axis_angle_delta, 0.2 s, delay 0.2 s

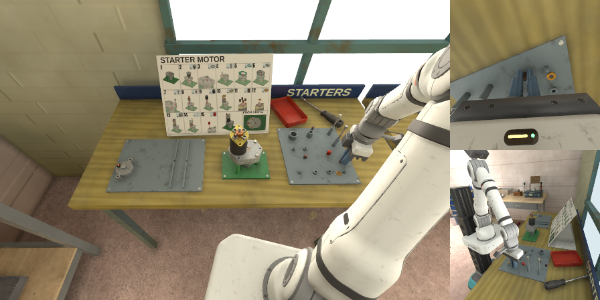R 495 -156 21, 0 0 -100, -100 6 0, 7. Camera -3 167 605, 60 14 -79, 23 -97 0

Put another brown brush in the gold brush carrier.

position: -0.2 0.8 1.8; rotation: 0.00 0.00 1.00 4.5; gripper: 0.0
